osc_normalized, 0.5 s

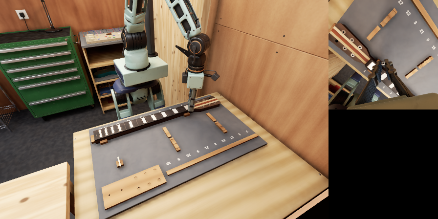R 407 120 90, 0 -1 -100, 85 -53 1, 13. Base. Camera 879 -261 561, -69 35 -64, 46 89 -1

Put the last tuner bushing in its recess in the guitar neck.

[-0.252, 0.688, -0.011, -0.006, 0.003, 0.461, 1.00, 0.000, 0.000, 0.000]
